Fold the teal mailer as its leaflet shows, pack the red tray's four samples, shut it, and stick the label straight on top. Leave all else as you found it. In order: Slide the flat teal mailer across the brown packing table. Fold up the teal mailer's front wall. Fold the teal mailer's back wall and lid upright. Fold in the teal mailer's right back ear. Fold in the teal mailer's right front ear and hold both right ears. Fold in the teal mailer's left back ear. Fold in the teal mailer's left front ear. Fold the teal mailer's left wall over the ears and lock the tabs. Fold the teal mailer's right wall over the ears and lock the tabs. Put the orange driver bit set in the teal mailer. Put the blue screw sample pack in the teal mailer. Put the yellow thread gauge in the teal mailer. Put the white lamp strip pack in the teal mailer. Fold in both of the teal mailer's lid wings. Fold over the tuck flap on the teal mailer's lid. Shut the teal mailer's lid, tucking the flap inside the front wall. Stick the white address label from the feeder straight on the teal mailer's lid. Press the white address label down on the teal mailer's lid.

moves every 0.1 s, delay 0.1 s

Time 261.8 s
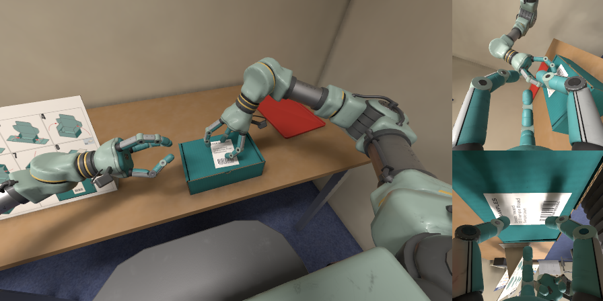C548 R496605352454588490476477406065t500459647i535520647m466520646e587568333 L465581327596498529524563426032t500524647i520488646m479488647e367576253 E483547

R499508499
R500508499
R501506499500499500500
R501503499500498500500
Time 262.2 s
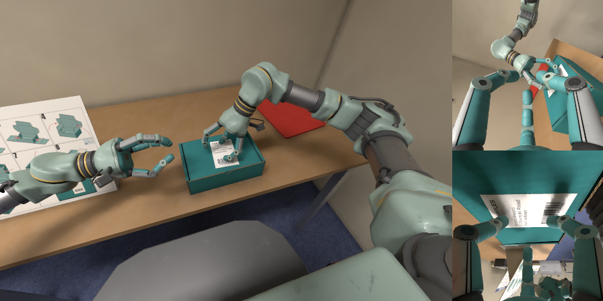C548 R496608352454588490476477406066t500459647i535521647m465521646e587569333 L465581327596498529524563426032t500524647i520488646m479488647e367576253 E483547

R501502498499496500500
R500502498499496500500t500499500
R500502498499495500500
R500502498499495500500
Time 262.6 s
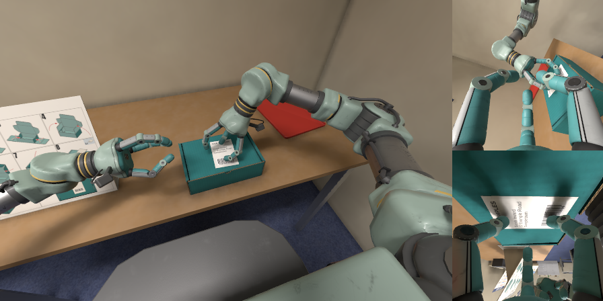C548 R496608352454588489479477405065t500460646i535521647m465521646e587569333 L465581327596498529524563426032t500524647i520488646m479488647e367577254 E483547

R500502497499495500500
R499501497499496500500t500498501
R499501497499497500500
Rt500498501
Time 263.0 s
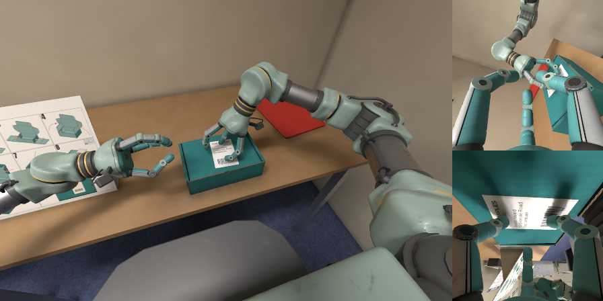C548 R496608352455588487484478404065t500460646i535521647m465521646e586569333 L465581327596498529524563426032t500524647i520488646m479488647e367577254 E483547

R500502498
Rt500498501
Rt500497501
hold
R500503498
R500505498
R499507498
R499509498
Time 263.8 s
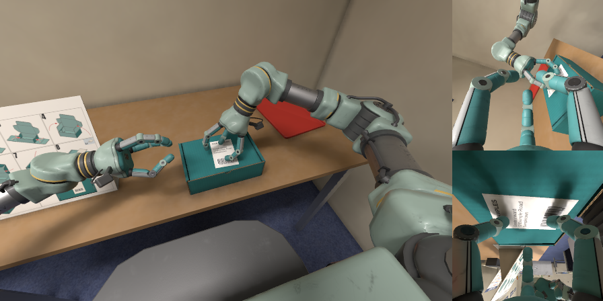C548 R496608352455588487484478404065t500460647i535521647m465521646e586569333 L465581327596498529523563426032t500524647i520488646m479488647e367577254 E483547

R499510498498499500500t500496501
R500510497498497500500t500495501
R500509497497495499500
R499509497497494499500t500494501i501499500
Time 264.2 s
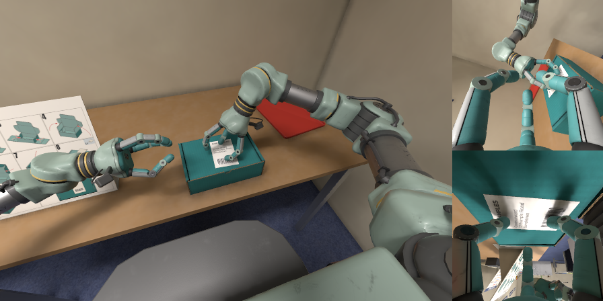C548 R496608353455588487486479403064t500461646i535522646m465521646e586569334 L465581328596498529523563426032t500524647i520488646m479488647e367577254 E483547

R499509497497494499500
R499509496497494500500t500493502i502498500
R499508496497494500500t500492502
R499508496497494500500t500492503i503498501
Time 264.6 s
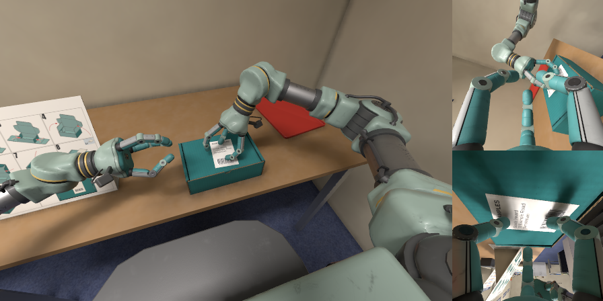C548 R496609353456589485491479403064t500461645i534521646m465521646e585568334 L465581328596498529523563426032t500524647i520488646m479488647e367577254 E483547

R498509496497494500500t500492503
R498509496t500492503i503499501
Rt500491503
Ri504499500
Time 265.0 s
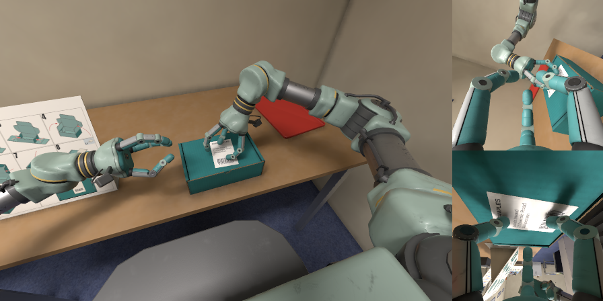C548 R496608353457589483496479402064t500461647i535520647m465521646e585568334 L465581328596498529523563426032t500524647i520488646m479488647e367577254 E483547

Rt500491502
Rt500490502
R498508496i503499501
R498500497
R497492497497500500500t500490502i503500501
R491490496497506500500
R485491495498513500500i499501500
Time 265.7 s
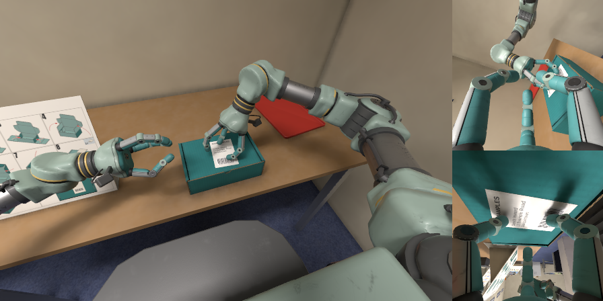C548 R496608352457589482496478403068t500457648i537519647m465521646e584567334 L465581328596498529524563426032t500524647i520488646m479488647e367577254 E483547

R483496494499517500500t500503499
R485501494500516500500t500507498i498501499
R490508496500511501500t500508498
R495512498
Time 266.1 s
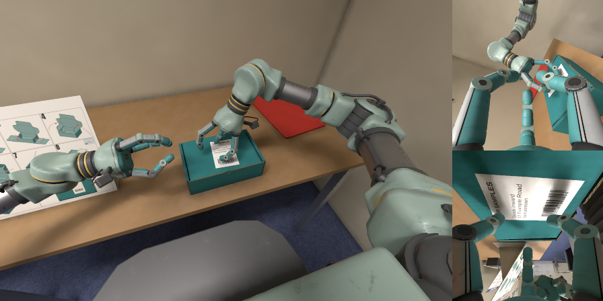C548 R491606350455589487481477405070t500454648i537520647m465521646e583568335 L465581327596498529524563426032t500524647i520488646m479488647e367576253 E483547

R499511499
R501506499
R501498498t500499501
R503491498
